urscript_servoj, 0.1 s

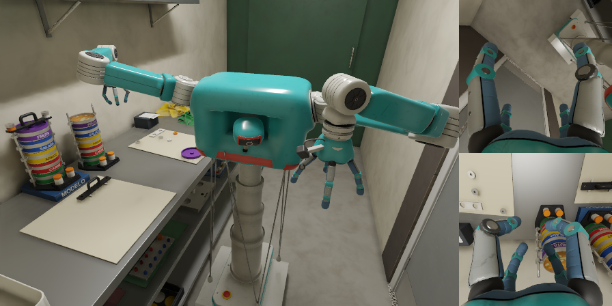R joints 100 67 89 106 -109 -89 -107, -25 -665 318, -1 -1 -100, 69 -73 1, 51, tips 0 -37 124, 28 0 124, 0 28 123, -27 0 124. L joints 80 69 -48 110 -75 108 -28, 408 278 340, 0 0 -100, 0 -100 0, 126, tips 0 73 123, 73 0 123, 0 -73 123, -73 0 123. Torso joints 478. Base. Camera 959 226 696, -83 -28 -47, -32 95 0
servoj([1.7484, 1.1668, 1.5531, 1.8483, -1.9056, -1.5589, -1.8737]) # right
rq_move(152) # right
set_thumb([0.000, -0.037, 0.124]) # right
set_index([0.028, 0.000, 0.124]) # right
set_middle([0.000, 0.028, 0.123]) # right
set_ring([-0.027, 0.000, 0.124]) # right
servoj([1.3887, 1.2020, -0.8449, 1.9261, -1.3171, 1.8878, -0.4901]) # left
rq_move(0) # left
set_thumb([0.000, 0.073, 0.123]) # left
set_index([0.073, 0.000, 0.123]) # left
set_middle([0.000, -0.073, 0.123]) # left
set_ring([-0.073, 0.000, 0.123]) # left
set_torso([0.478])
set_base([0.000, 0.000, 0.0000])

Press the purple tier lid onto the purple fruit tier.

servoj([1.7392, 1.1672, 1.5668, 2.0299, -1.8995, -1.4973, -1.9744]) # right
rq_move(179) # right
set_thumb([0.000, -0.024, 0.124]) # right
set_index([0.024, 0.000, 0.124]) # right
set_middle([0.000, 0.024, 0.123]) # right
set_ring([-0.024, 0.000, 0.124]) # right
set_base([0.000, 0.000, -0.0006])
